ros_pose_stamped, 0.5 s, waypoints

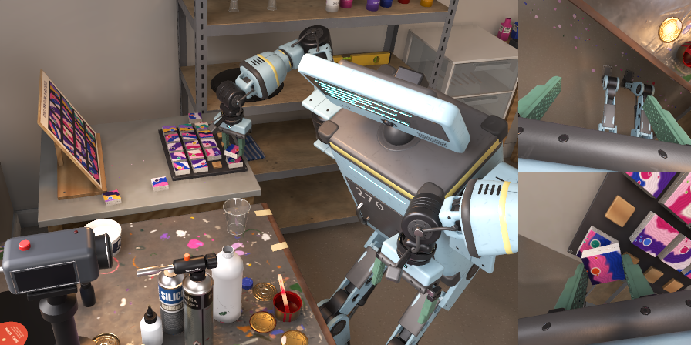R 150 -586 65, -13 -7 -99, 41 -91 1, 45. L 324 218 212, 0 -2 -100, 0 -100 2, 110. Base. Camera 1027 601 1026, -52 -63 -58, -79 61 5
right_pose: {position: {x: 0.1496, y: -0.5860, z: 0.0647}, orientation: {x: 0.975, y: 0.209, z: -0.069, w: 0.019}}
right_gripper: {position: 0.0450}
left_pose: {position: {x: 0.3244, y: 0.2184, z: 0.2121}, orientation: {x: 1.000, y: 0.000, z: 0.000, w: 0.008}}
left_gripper: {position: 0.1100}
base: {forward: 0.0000, left: 0.0000, turn_left: 0.000}

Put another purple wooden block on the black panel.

right_pose: {position: {x: 0.1162, y: -0.6728, z: 0.0604}, orientation: {x: 0.838, y: 0.540, z: -0.064, w: 0.042}}
right_gripper: {position: 0.0328}
left_pose: {position: {x: 0.3244, y: 0.2184, z: 0.2122}, orientation: {x: 1.000, y: 0.000, z: -0.001, w: 0.008}}
base: {forward: -0.0001, left: -0.0002, turn_left: 0.000}
